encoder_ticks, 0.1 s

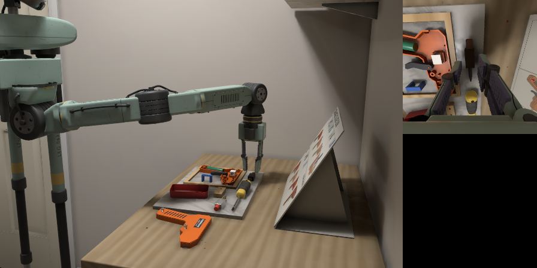R joints -19 97 -93 54 -82 92 -32, 687 487 63, 0 0 -100, 96 27 0, 30. Torso joints 608. Camera 1294 -687 449, -56 80 -21, 82 57 0
1827,3157,989,2664,1112,3092,1683,30,608

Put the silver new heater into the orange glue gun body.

1893,3171,989,2745,1126,3090,1940,38,608
